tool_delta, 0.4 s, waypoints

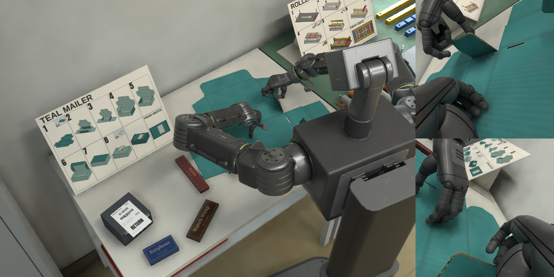R 177 1336 1328, -27 96 -1, -96 -27 -2, 20, tips 12 16 91, 14 61 91, 5 37 63, -8 34 55, -18 33 50. L 106 1377 1208, 0 100 0, -37 0 -93, 56, tips 11 -4 104, 18 -73 105, 3 -73 104, -10 -75 102, -24 -76 91. Base. Camera 1391, -4 76 65, 100 5 0

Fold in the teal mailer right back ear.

R517533540494500499498t502502499i500499500m500499499r500500500l500500500 L500502512499500500499t501498501i500499500m500499501r500500500 B500500500
